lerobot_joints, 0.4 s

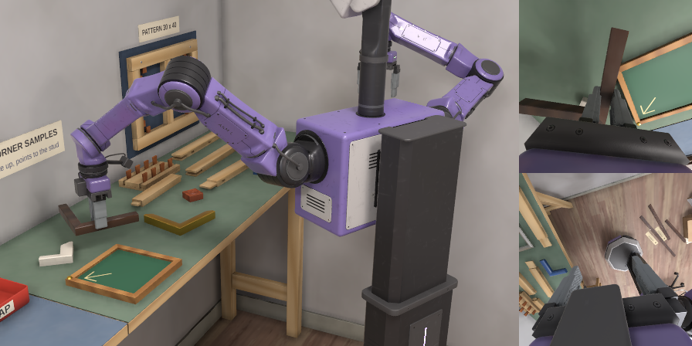R joints 161 76 53 114 56 150 -139, 371 -357 281, 0 0 -100, -90 -43 0, 94. L joints 170 42 -28 98 -19 -66 84, 405 553 84, 0 0 -100, -99 11 0, 21. Torso joints 727. Base. Camera -997 1087 761, 76 -55 -36, -59 -81 0
{"right_j1.pos": 160.6, "right_j2.pos": 76.1, "right_j3.pos": 53.3, "right_j4.pos": 113.8, "right_j5.pos": 55.6, "right_j6.pos": 150.2, "right_j7.pos": -139.0, "right_grip.pos": 100, "left_j1.pos": 169.7, "left_j2.pos": 42.3, "left_j3.pos": -27.5, "left_j4.pos": 97.8, "left_j5.pos": -19.2, "left_j6.pos": -65.8, "left_j7.pos": 84.3, "left_grip.pos": 22, "t1.pos": 727.2, "forward.pos": 0.0, "left.pos": 0.0, "turn_left.pos": 0.0}

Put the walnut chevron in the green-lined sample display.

{"right_j1.pos": 160.6, "right_j2.pos": 76.2, "right_j3.pos": 53.3, "right_j4.pos": 113.8, "right_j5.pos": 55.7, "right_j6.pos": 150.1, "right_j7.pos": -138.9, "right_grip.pos": 100, "left_j1.pos": 170.0, "left_j2.pos": 29.6, "left_j3.pos": -46.6, "left_j4.pos": 104.4, "left_j5.pos": -1.0, "left_j6.pos": -56.0, "left_j7.pos": 32.0, "left_grip.pos": 0, "t1.pos": 727.5, "forward.pos": -0.1, "left.pos": 0.0, "turn_left.pos": 0.0}
